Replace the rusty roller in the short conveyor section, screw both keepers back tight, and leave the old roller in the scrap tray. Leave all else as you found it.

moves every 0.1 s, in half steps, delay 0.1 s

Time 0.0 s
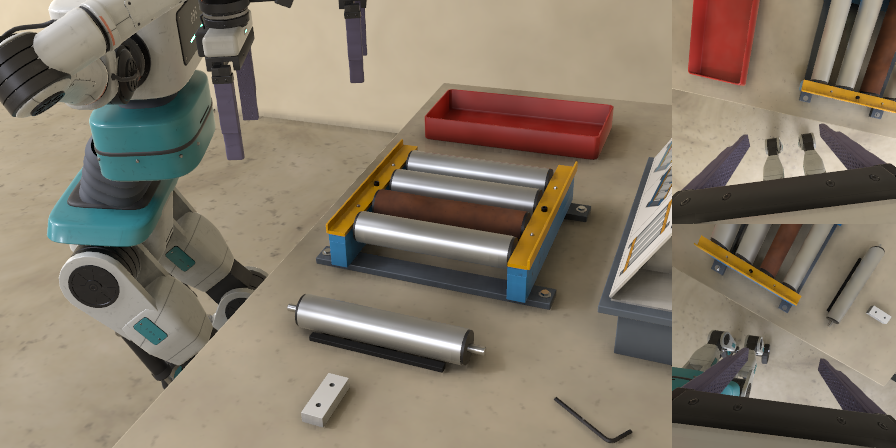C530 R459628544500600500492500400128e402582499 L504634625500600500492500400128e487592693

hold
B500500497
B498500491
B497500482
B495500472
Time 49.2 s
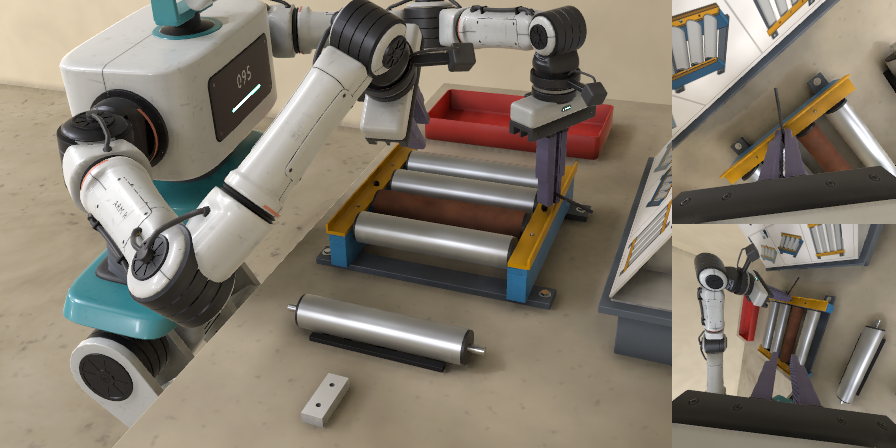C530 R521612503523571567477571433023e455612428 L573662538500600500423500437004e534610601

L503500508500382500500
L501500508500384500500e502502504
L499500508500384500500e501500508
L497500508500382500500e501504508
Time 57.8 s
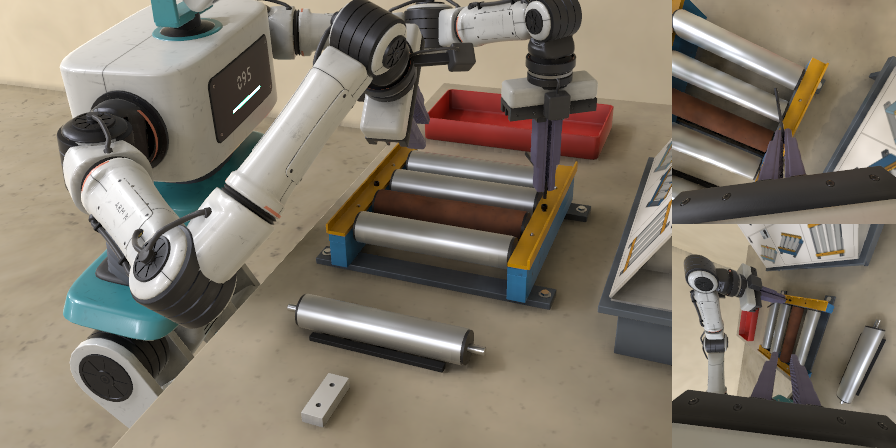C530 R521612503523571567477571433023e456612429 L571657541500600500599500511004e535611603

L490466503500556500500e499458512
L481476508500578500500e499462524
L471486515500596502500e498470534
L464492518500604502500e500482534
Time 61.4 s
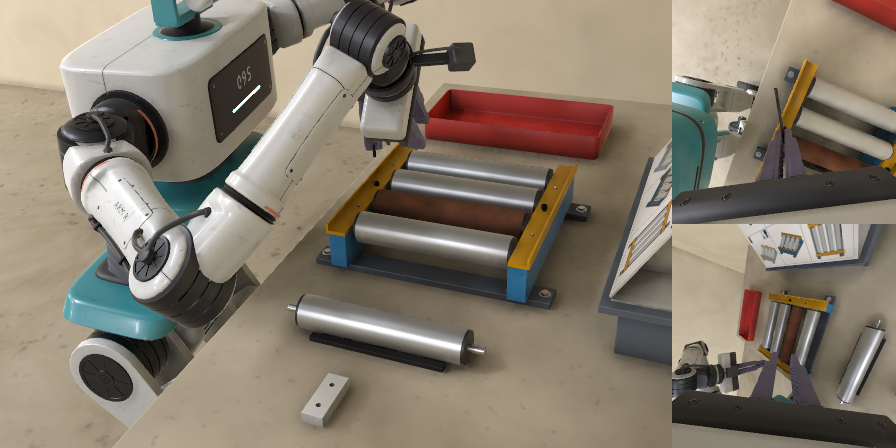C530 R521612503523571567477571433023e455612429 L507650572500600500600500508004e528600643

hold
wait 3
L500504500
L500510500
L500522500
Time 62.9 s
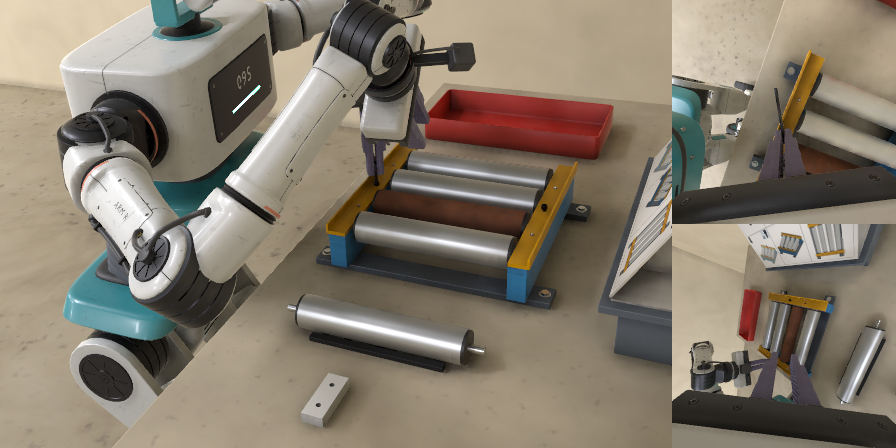C530 R521612503523571567477571433023e455612429 L508662572500600500600500507004e528606644

L500504500
L500502500
hold
hold
L498500500500476500500
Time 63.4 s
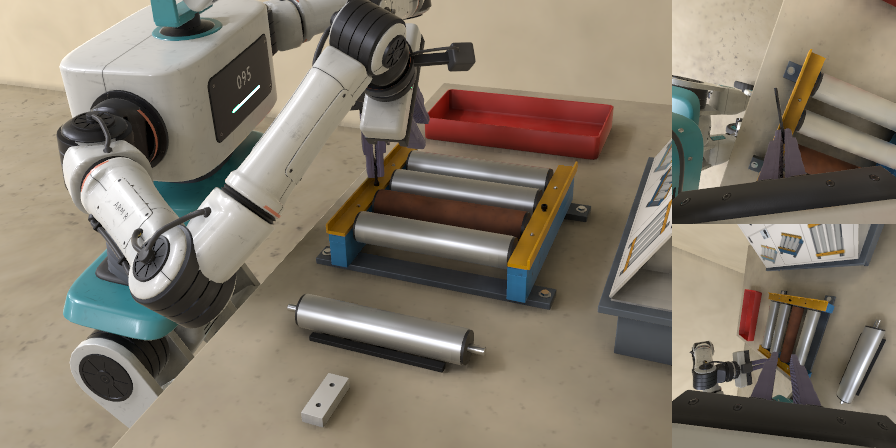C530 R521612503523571567477571433023e455612429 L508662572500600500600500507004e528607644

L496500498500446500500e500488500
L496500496500418500500
L494500497500398500500
L495500494500388500500
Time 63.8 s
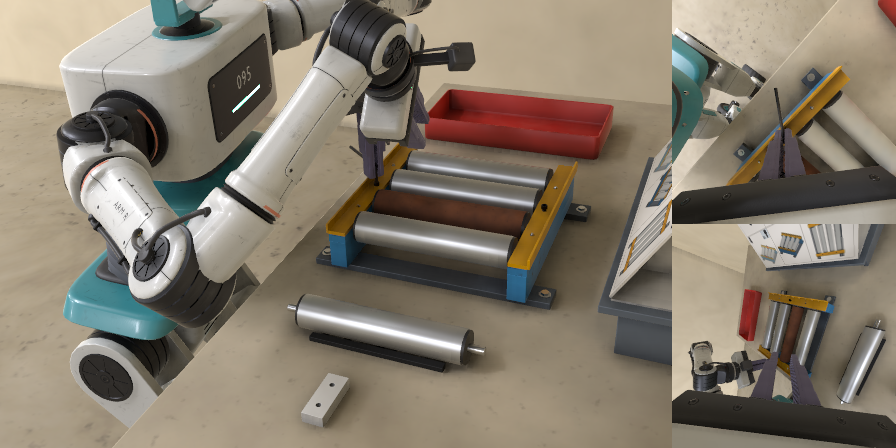C530 R521612503523571567477571433023e455612429 L507662572500600500586500552004e528605643

L495500494500386500500e501484494
L497500492500386500500
L499500492498386500500
L501500492498386500500
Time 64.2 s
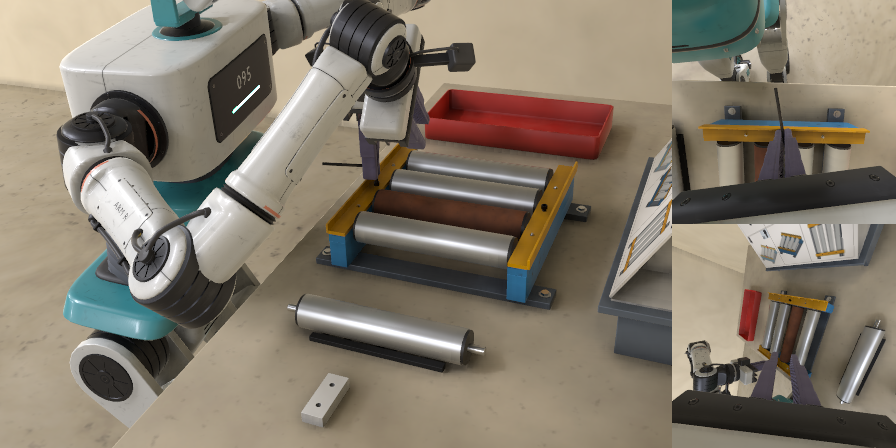C530 R521612503523571567477571433023e455612429 L506662571500600500527500596004e528602642

L501500494500386500500e500482496
L503500494500386500500
L505500493500386500500
L506500495500386500500
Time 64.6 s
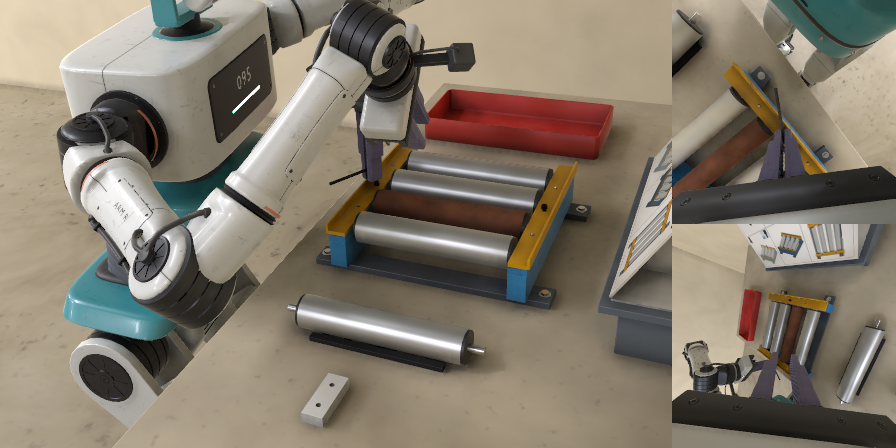C530 R521612503523571567477571433023e455612429 L506662569500600500436500577004e528599641

L508500497500386500500
L508500499500386500500e496484498
L508500499500386500500e496482498
L508500501502386500500e496482502
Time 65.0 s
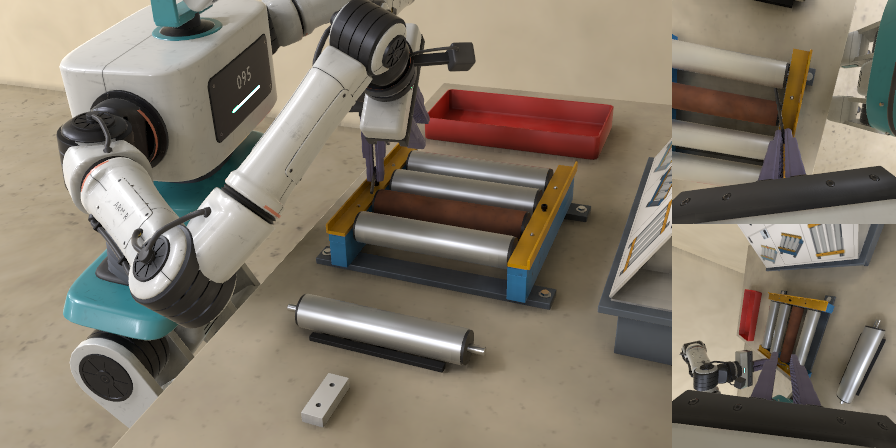C530 R521612503523571567477571433023e455612429 L508662568500600500400500501004e528597641

L506500503500386500500
L507500505500386498500
L505500506500388500500
L505500506500386500500
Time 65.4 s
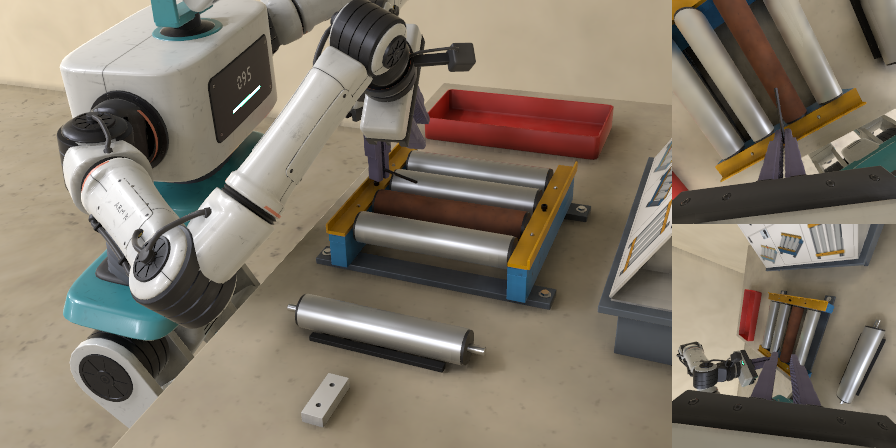C530 R521612503523571567477571433023e455612429 L509662569500600500426500433004e527594642

L503500508500386500500e492486505
L501500508500386500500e491482509
L499500508500386500500e491482507
L497500506500386500500
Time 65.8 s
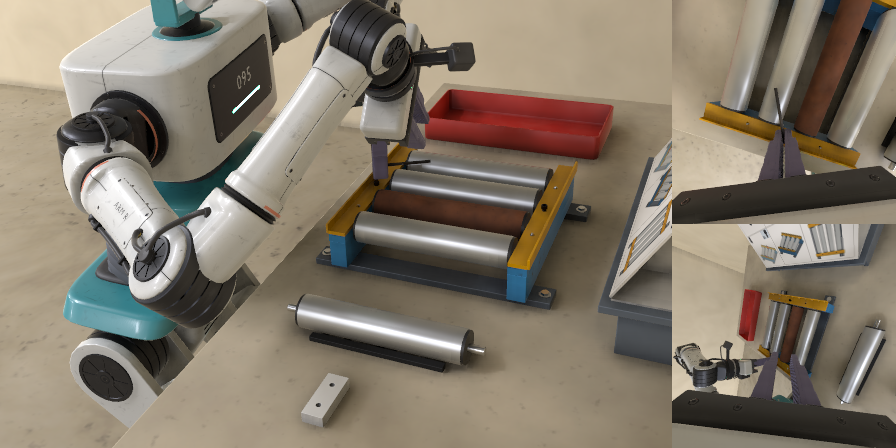C530 R521612503523571567477571433023e455612429 L510662571500600500514500401004e526592644

L497500506500390500500
L496500504500410502500
L496498502500434500500
L498494500500470500500
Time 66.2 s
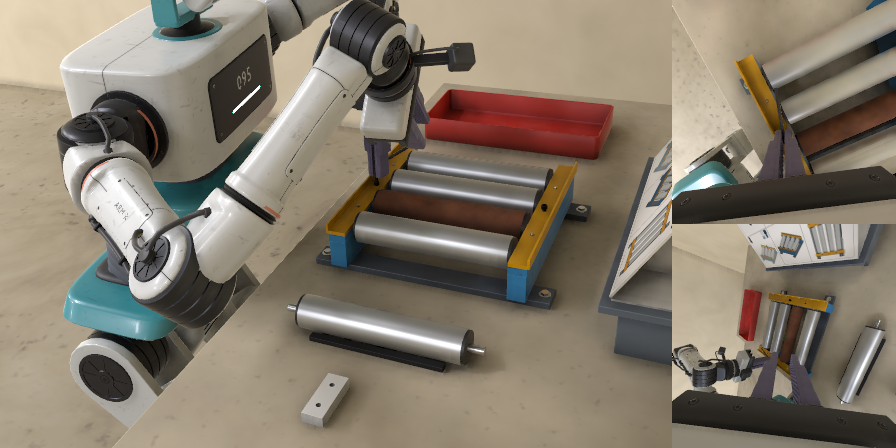C530 R521612503523571567477571433023e455612429 L509662572500600500573500432004e524590645

L500488500500506500500
L502490498500534500500
L504496498500556500500e502500498
L504500496500582500500
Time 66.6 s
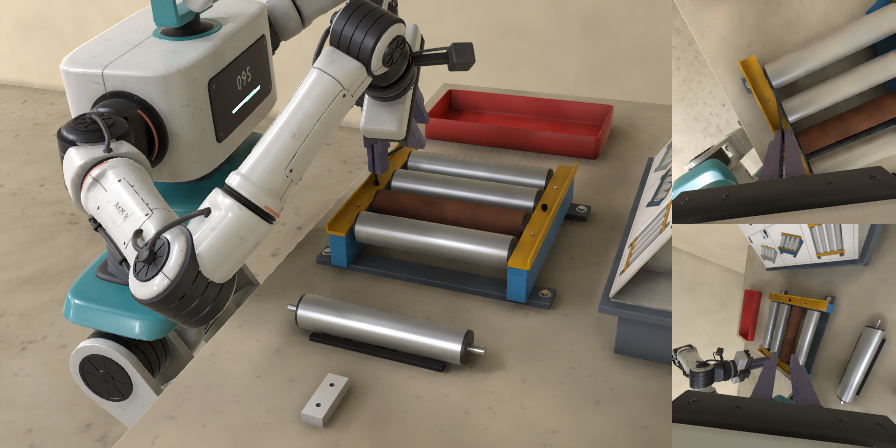C530 R521612503523571567477571433023e456612429 L509660572500600500574500433004e524589645

L503500494500604500500
L501500494500614500500
L501500494502616500500e509512489
L499500492500614500500
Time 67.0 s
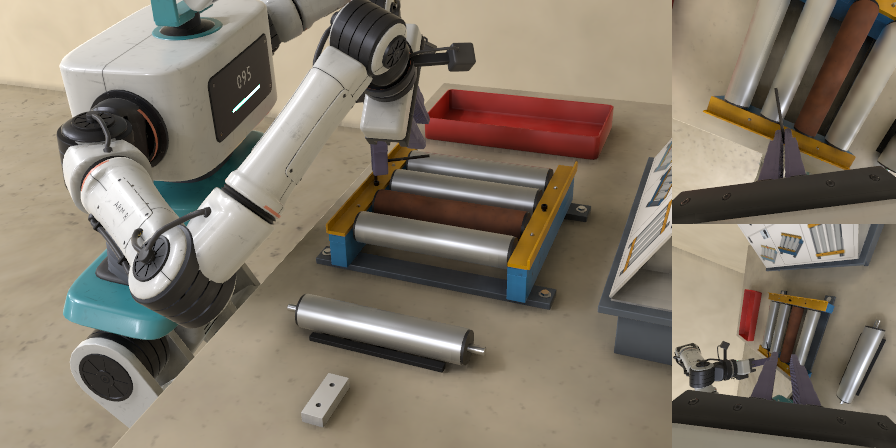C530 R521612503523571567477571433023e455612429 L509660571500600500511500401004e525592644

L497500492500614500500e507508489
L497500494500616500500e505506491
L495500494500616500500
L494500497500614500500
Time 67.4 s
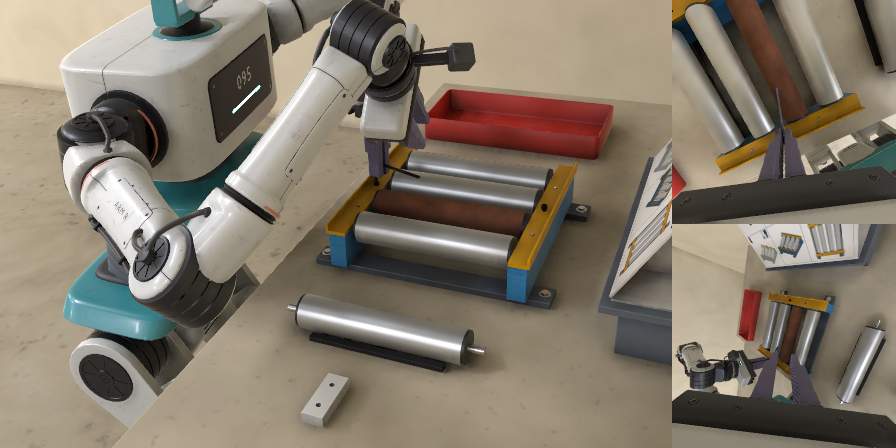C530 R521612503523571567477571433023e455612429 L509660569500600500424500436004e527594642

L492500499500616498500
L492500499500616498500e506512495
L494500499500616500500e504508496
L494500503500614500500
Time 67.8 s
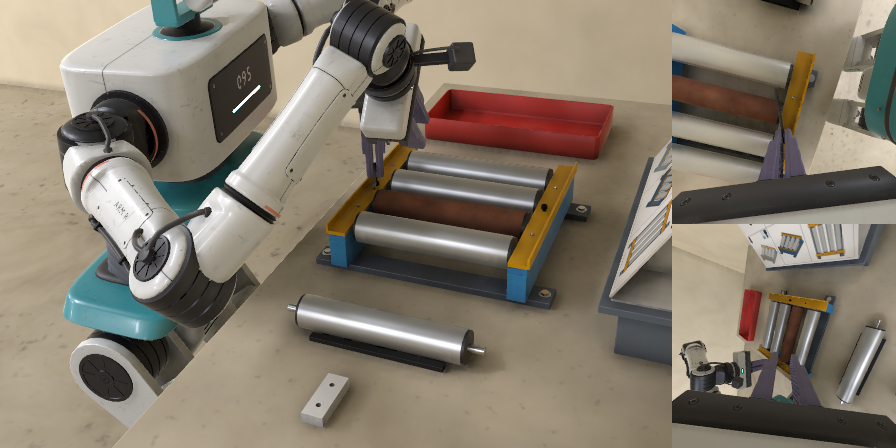C530 R521612503523571567477571433023e456612429 L507660568500600500401500517004e528597641

L494502505500614500500
L494500505500616500500
L494500505500616500500e500512502
L497500506500616500500
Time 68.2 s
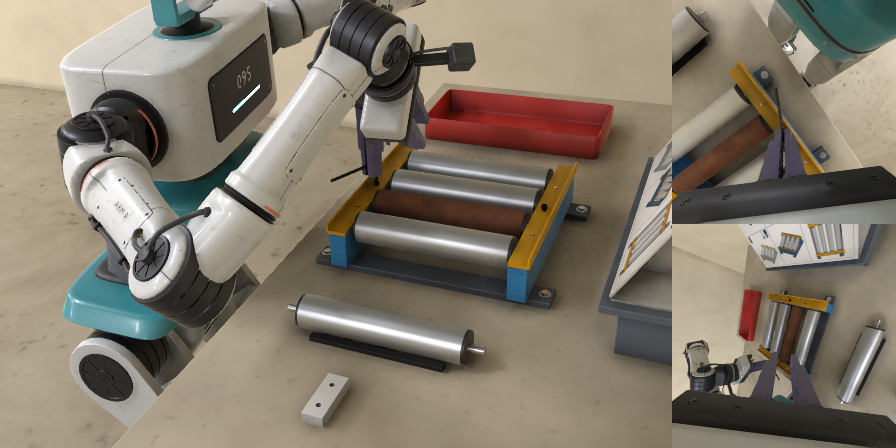C530 R521612503523571567477571433023e455612429 L506660569500600500450500586004e529600641

L499500508500614500500
L501500508500614500500e498512504
L503500508500616500500e496506504
L503500506500616500500
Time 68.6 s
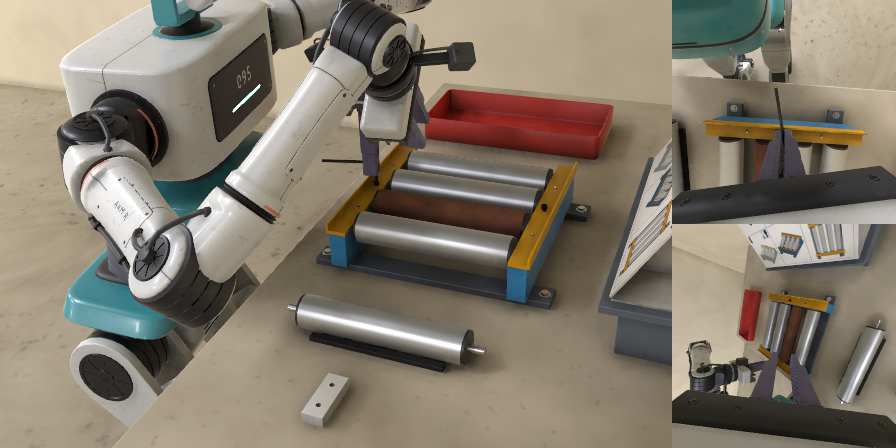C530 R521612503523571567477571433023e455612429 L506660571500600500534500594004e528603642

L505500506500612500500
L504500504500592500500
L502502504500566500500
L502504502500536500500
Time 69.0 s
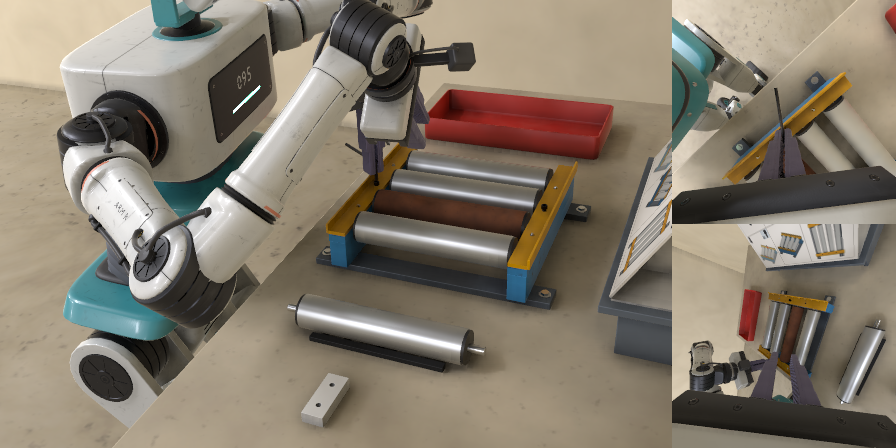C530 R521612503523571567477571433023e455612429 L507660572500600500589500546004e528606643

L500506500
L500508500500502500500
L500508500
hold
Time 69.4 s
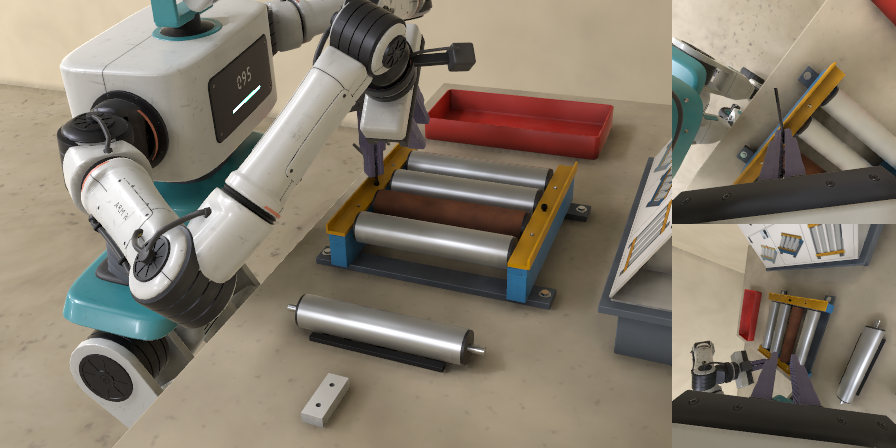C530 R521612503523571567477571433023e455612429 L507662572500600500593500536004e528607643

L500502500
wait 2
L498500498500474500500
L498500498500446500500e500488498
L496500496500416500500
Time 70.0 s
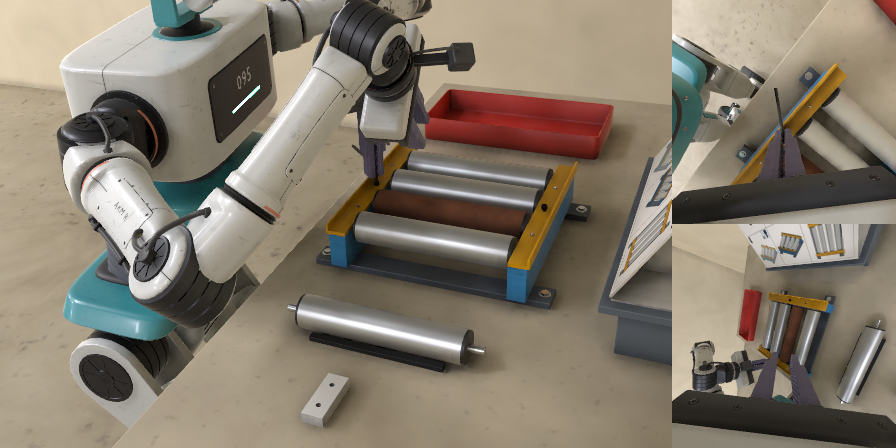C530 R521612503523571567477571433023e455612429 L507662572500600500592500539004e528607643

L495500494500394500500
L497498494500386500500
L499498492500384500500e502482496
L499500492500382500500e501480494
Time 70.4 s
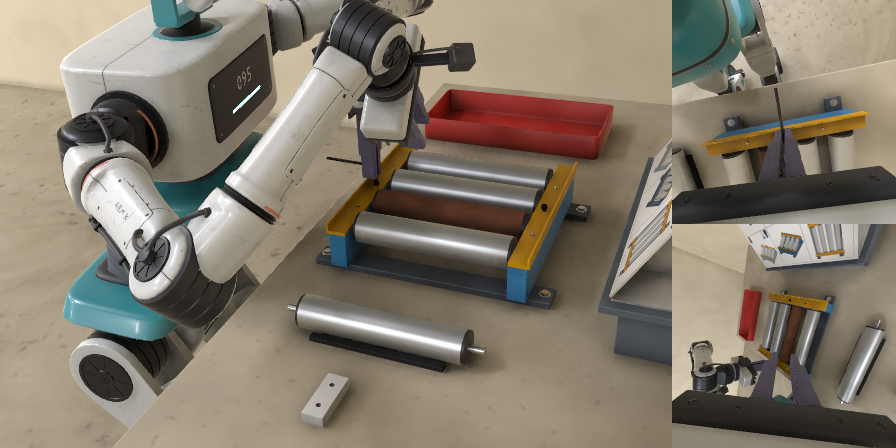C530 R521612503523571567477571433023e455612429 L506662571500600500538500592004e528605642

L501500492500382500500e501484494
L503500494500384500500
L505500493500384500500
L506500495500384498500
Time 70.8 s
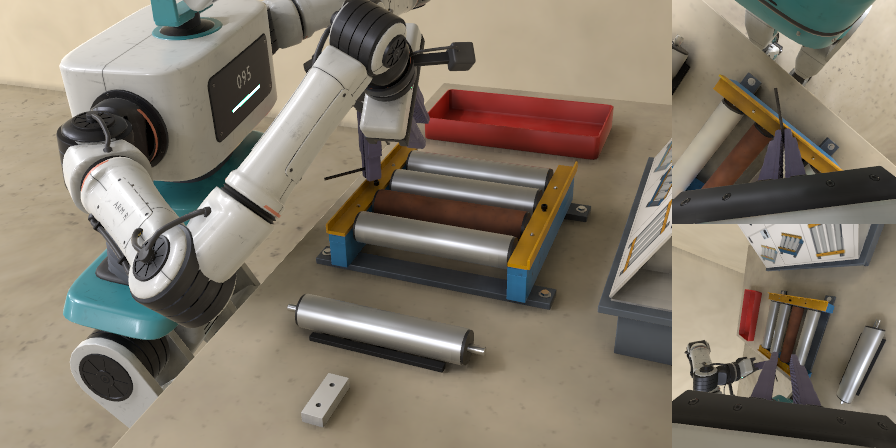C530 R521612503523571567477571433023e455612429 L506662570500600500462500593004e529601641

L506500497500384498500e498484498
L508500497500382500500
L508500499500382502500
L508500501500384500500
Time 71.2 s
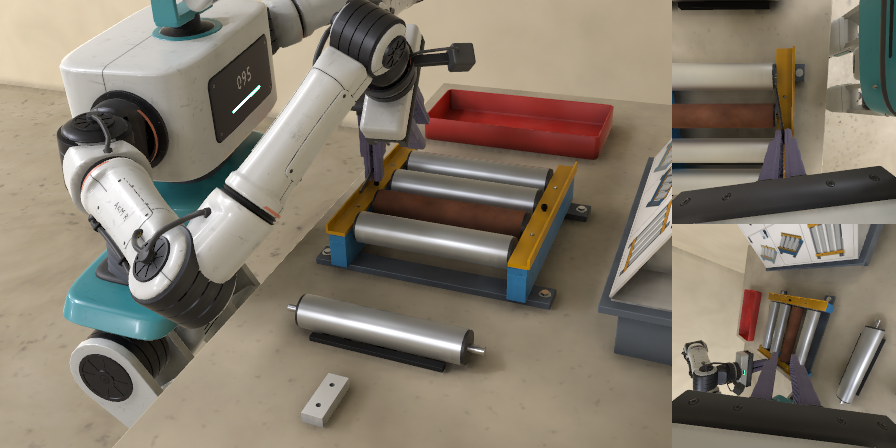C530 R521612503523571567477571433023e455612429 L507662568500600500402500519004e528599641

L506500503500384500500e494486503
L507500505500382500500
L505500506500382500500
L505500506502384500500e495482507
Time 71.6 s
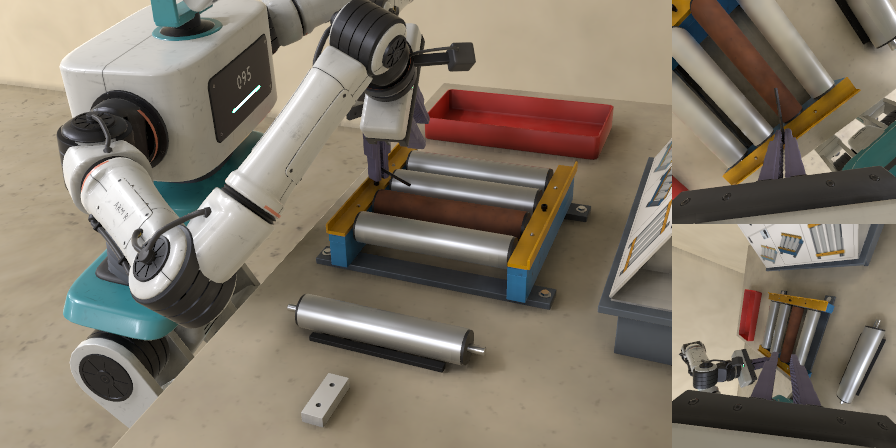C530 R521612503523571567477571433023e455612429 L509662569500600500423500436004e527597642

L503500508502384500500
L501500508500384500500
L499500508500384500500
L497500506500382500500
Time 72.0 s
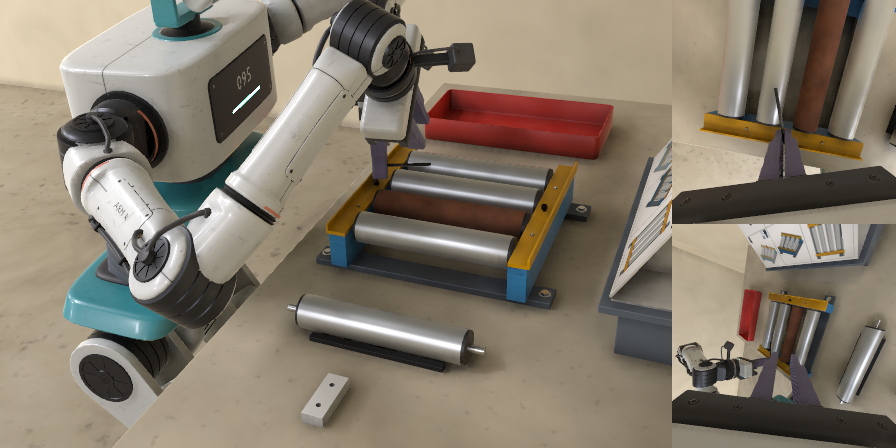C530 R521612503523571567477571433023e455612429 L510662570500600500500500400004e526594644

L497500506500386500500e492484505
L496500504500408500500
L496498502500434500500
L498494502500470500500
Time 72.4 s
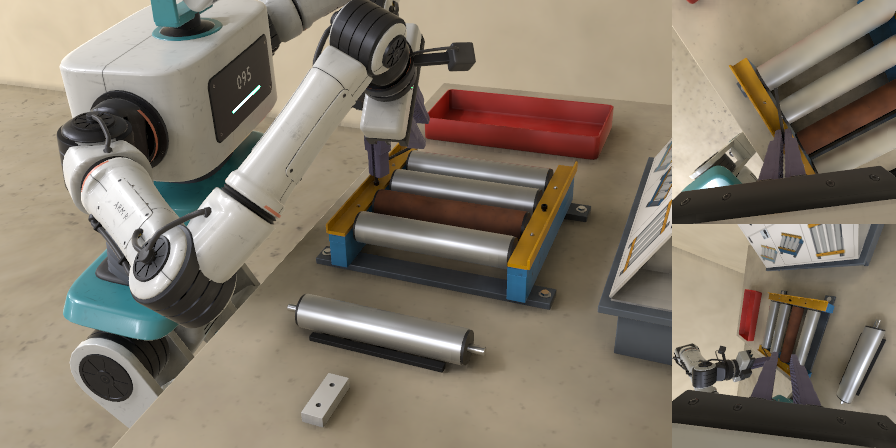C530 R521612503523571567477571433023e456612429 L509662572500600500572500431004e525591645

L500488500500506500500
L502490498500534500500
L504496498500556500500
L504500496500582500500e504506496
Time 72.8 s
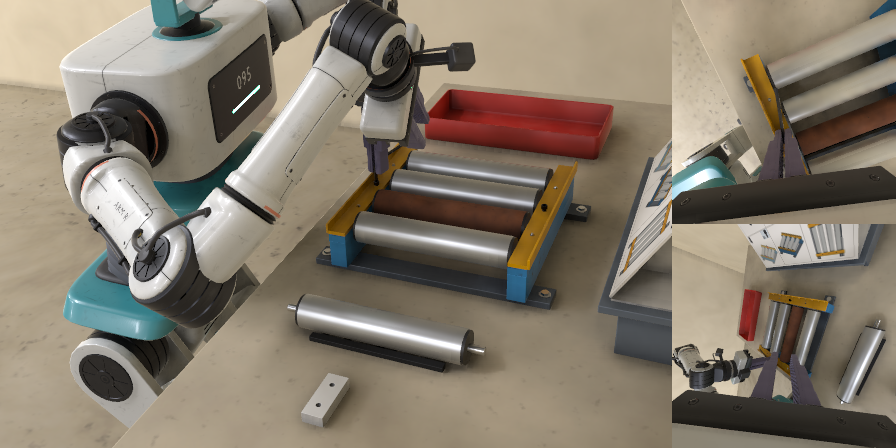C530 R521612503523571567477571433023e455612429 L509660572500600500574500432004e525591645

L503500494500604500500
L501500494500614500500
L501500494500614500500
L501500492500614500500e507508489
